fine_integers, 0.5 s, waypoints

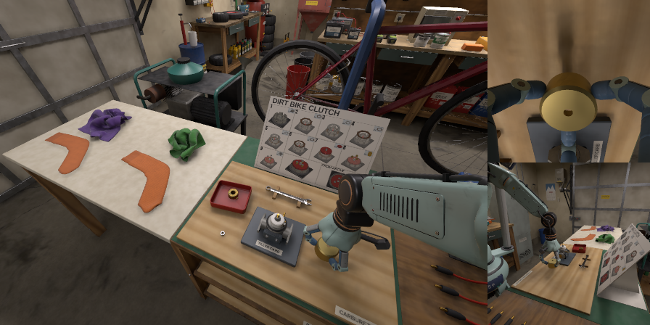R 369 226 62, 1 0 -100, -95 30 -1, 54, tips 0 -35 140, 30 17 137, -30 17 138. Base. Camera 41 261 615, 57 45 -69, 62 -78 0
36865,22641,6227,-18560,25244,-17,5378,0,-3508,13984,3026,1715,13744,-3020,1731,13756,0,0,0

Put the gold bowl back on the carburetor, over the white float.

35133,29908,16465,-18565,25255,-6,3880,0,-2908,13784,2271,1354,13525,-2240,1309,13484,1,3,0
